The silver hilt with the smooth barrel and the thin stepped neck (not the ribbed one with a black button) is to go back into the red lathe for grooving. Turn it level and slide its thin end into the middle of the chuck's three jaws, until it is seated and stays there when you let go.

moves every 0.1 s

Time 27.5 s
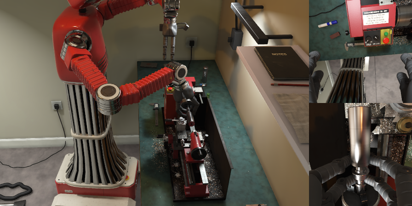C535 R543739576529596504405529494023t518481646i518520646m482512646r482487645e457691530 L521688634500600500493500400126t518574647i518426647m482426647r482574647e500641713

R498498511
R498498512
R498497513
R498497516
R498497518
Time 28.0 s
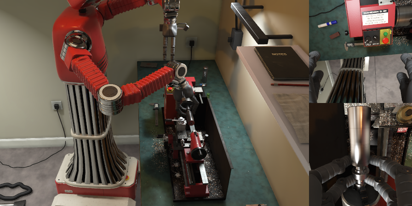C535 R543739578529596502405529495023t519480646i518520646m482512646r482487645e459691531 L521688634500600500493500400126t518574647i518426647m482426647r482574647e500641713

R498497520
R498497521
R497497522
hold
hold
R498497515
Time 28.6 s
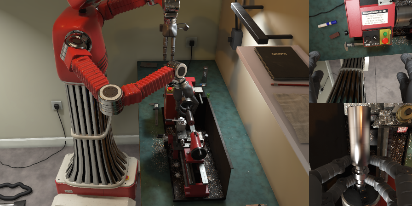C535 R543739578529596502405529495023t519480646i518520646m482512646r482487645e459691531 L521688633500600500493500400126t518574647i518426647m482426647r482574647e500641713

R498498509502498500500t500526488i500463480m500464478r500533480
R499499505503498500500t500509497i500486496m500486495r500513495
R499499502503499500500t500499500i500500501m500500501r500501500
Ri500501500m500501500r500499500
R499499502
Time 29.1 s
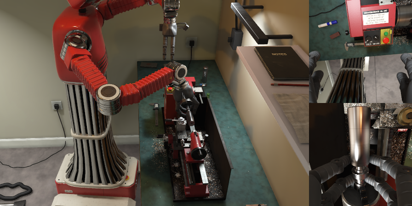C535 R543739578529595506405529495028t519478646i518522647m482514647r482485646e457691530 L520688634500600500493500400126t518574647i518426647m482426647r482574647e500641713

Rt500500499i500500499m500500499
R498497502t500498499i500502499m500502499r500498499
R496489501t500493500i500506499m500508499r500491500
R493480500t500488500i500510500m500517499r500483500
R490469497t500488501i500511500m500519500r500481500
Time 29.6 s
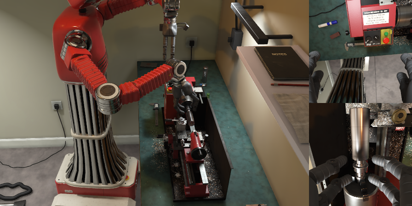C535 R542735578529595506405530494039t519471646i518527646m482521646r482477646e457690530 L521688634500600500493500400126t518574647i518426647m482426647r482574647e500641713

R488462495t500488500i500511500m500516500r500485500e494483493
R487455493t500490500i500511500m500513500r500489500
R485453492t500494500i500507500
R487460491
R490470493t500501500
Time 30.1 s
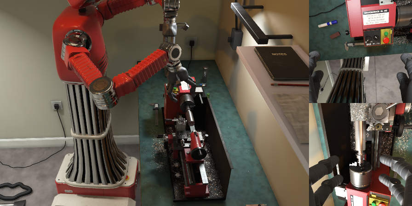C535 R536714574529595506405530494066t519458646i518540646m482540646r482461646e454681526 L520688634500600500493500400126t518574647i518426647m482426647r482574647e500641713

R495484496
hold
hold
hold
hold
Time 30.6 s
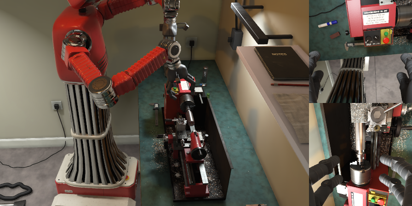C535 R535711573529596506405529494065t519459646i518540646m482541646r482460646e453680526 L521688634500600500493500400126t518574647i518426647m482426647r482574647e500641713

R499498500
hold
hold
hold
hold
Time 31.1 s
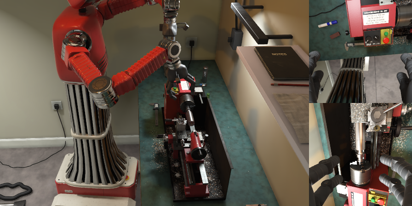C535 R535711573529596506405529494065t519459646i518540646m482541646r482460646e453680526 L521688634500600500493500400126t518574647i518426647m482426647r482574647e500641713

done
